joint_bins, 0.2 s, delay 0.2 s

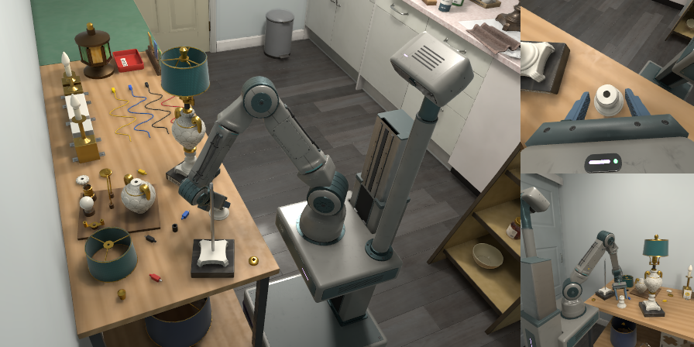R joints 39 33 28 123 -51 68 163, 356 -212 65, -47 -44 -77, -68 74 0, 65. Torso joints 450. Base. Camera 659 859 1204, -29 -68 -67, -94 35 5

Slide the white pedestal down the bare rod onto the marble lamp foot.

128 128 128 128 128 128 128 58 128 128 128 128
